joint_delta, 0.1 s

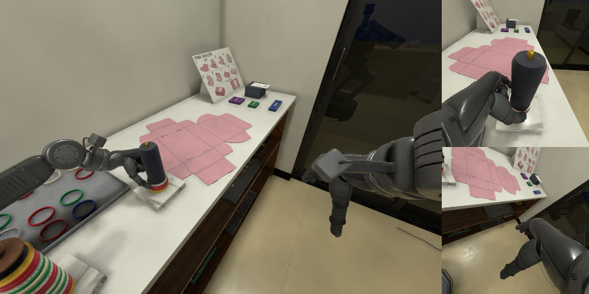R joints 98 55 -53 139 78 -107 75, 392 -194 977, 0 0 -100, 100 0 0, 96, tips 15 -12 123, 21 106 124, 4 106 125, -13 107 122, -28 104 102. L joints 78 60 -66 95 103 -49 23, 567 204 863, -15 -61 -78, -97 24 0, 39, tips 15 -9 125, 15 -81 126, 6 -44 66, -10 -41 59, -22 -41 54. Torso joints 172. Base. Camera 177 0 1267, 80 0 -60, 0 -100 0

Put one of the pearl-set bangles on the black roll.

L526502513498507468513503t500503500i500497500m500500500r500500500l501500500 B500500500
